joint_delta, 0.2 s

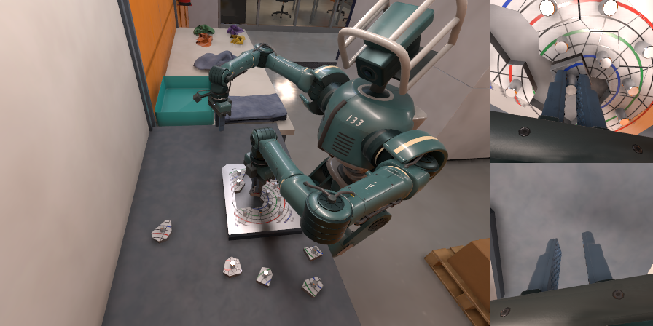R joints 104 61 -100 106 -83 90 -149, 442 -289 125, 1 1 -100, 25 -97 -1, 26. L joints 93 20 -96 109 -89 85 109, 372 16 68, 0 0 -100, -34 94 0, 13. Torso joints 374. Base. Camera 598 539 693, -23 -70 -68, -96 26 6

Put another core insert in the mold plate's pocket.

L494500495500492495501487
